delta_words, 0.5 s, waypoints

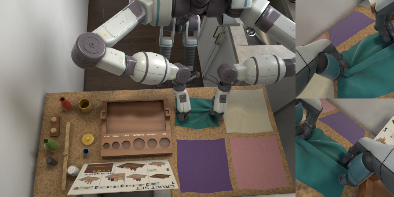R 224 1193 459, 1 100 1, 13 1 -99, 34, tips 21 31 154, 30 89 154, 6 82 155. L 400 1196 456, 0 100 -1, -2 1 100, 0, tips 15 -68 145, 29 -55 150, 5 -81 152. Base. Camera 1214, 3 91 41, 100 -3 0

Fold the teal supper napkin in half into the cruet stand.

R down 2 near 2 tipaway 0 close 6t500503499i500500500m500493500 L right 1 down 3 ccw 1t509487494i499511494m501505499 B499500500
